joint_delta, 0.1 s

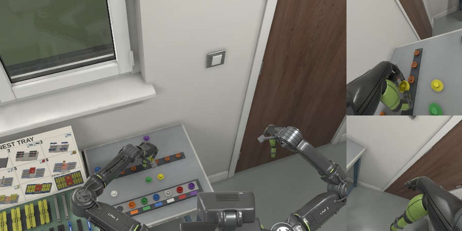R joints 97 63 -60 114 -101 98 -133, 452 -279 1039, 0 0 -100, 100 0 0, 96, tips 15 -12 123, 21 106 124, 4 106 125, -13 107 122, -28 104 102. L joints 107 59 -114 102 93 -41 5, 527 230 849, 2 -2 -100, -80 60 -3, 16, tips 17 -22 107, 18 -62 109, 7 -44 66, -10 -41 60, -21 -40 54. Torso joints 292. Base. Camera -444 207 2406, 62 -5 -78, -8 -100 0

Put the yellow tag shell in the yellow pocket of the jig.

R500500500500499500500500 L516602498569539473403485t500498499i501506497m500500500r500500500l500500500 B500500500
